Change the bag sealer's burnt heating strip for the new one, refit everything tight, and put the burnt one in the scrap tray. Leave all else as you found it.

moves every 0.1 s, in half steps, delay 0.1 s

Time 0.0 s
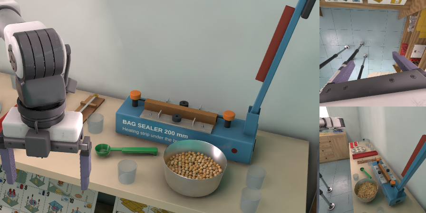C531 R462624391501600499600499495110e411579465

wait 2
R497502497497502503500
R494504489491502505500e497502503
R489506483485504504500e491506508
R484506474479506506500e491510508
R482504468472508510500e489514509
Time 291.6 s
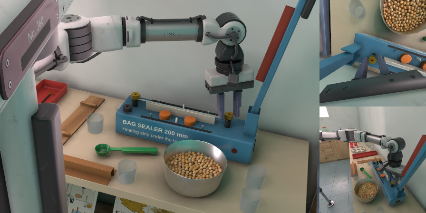C531 R556650490514599496409512461029e459595474

R500498500485394504500e499500498
R502500499487394503500
R500500500486394501500e497496503
R500504500484394503500
R498500501485392504500
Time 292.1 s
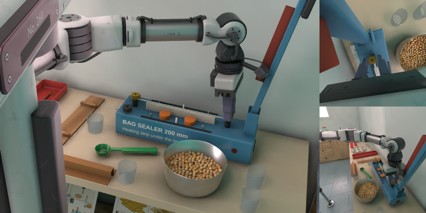C531 R556650490515599496484499401029e458595474

R500498500485392504500e500494500
R500500500484394503500
R500500500484394503500
R500500500485394504500e500496500
R500500500485394504500
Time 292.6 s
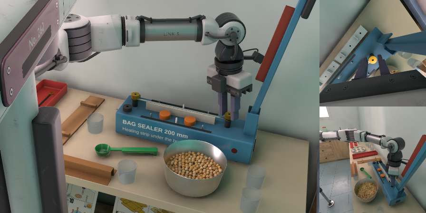C531 R556650490515599496568486428029e458596474

R500498500487394503500
R500500500487394503500e500500500
R500500500484394503500
R500500500484398503500e500496500
R500502500488416502500
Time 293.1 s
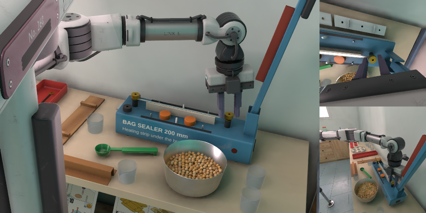C531 R556650490515599496595487530029e458595474

R500500500493438501481
R500500500496462501500
R500500500498484501500
R500500500500514500500
R500500500504544499500
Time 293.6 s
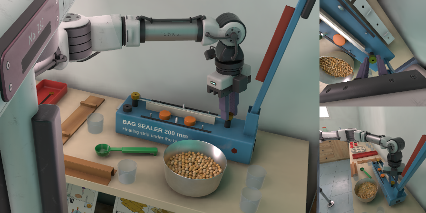C531 R556650490515599497575490566022e458595474

R500500500512574498500e500498500
R500500500515596496500
R500500500516604495500e494498502
R500500500516606495500
R500500500516606495500e497496503
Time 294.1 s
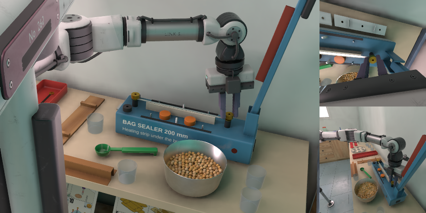C531 R556650490515599497598485490021e459595474

R500502500515606496500
R500502500515608496500
R500502500513608494500e494500502
R500502500512606496500
R500502500513606497500
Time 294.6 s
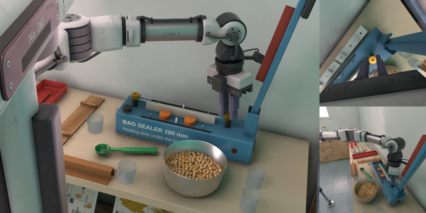C531 R556650490515599496543490410021e458595474

R499502498516606497500e500502500
R500502500516606497500
R500500500515606496500e500498500
R500500500515606496500
R500500500517608496500e498494501
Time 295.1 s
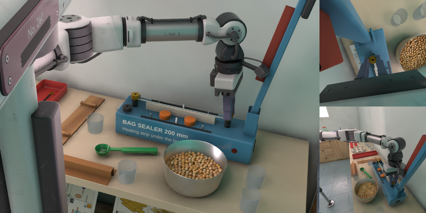C531 R556650490515599495447503415020e459596474

R499500498517608496500
R499500498516606495500
R499500498516606495500e494498502
R499500498516606495500
R499500498516608495500
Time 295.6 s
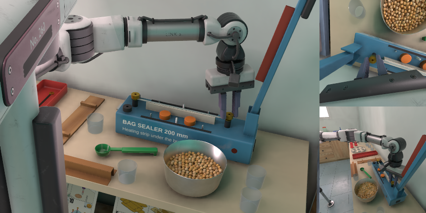C531 R556650490513599496401513500021e459595474

R499500498513608494500e494502502
R499500498512602496500
R499500498510584497500
R499500498507562497510e494496502
R499500498504538499508
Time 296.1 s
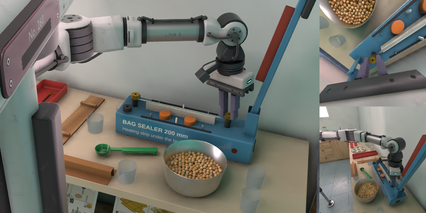C531 R556650490514599497435512575021e459596474

R499500498502520499500
hold
R500500500500502500500
hold
hold
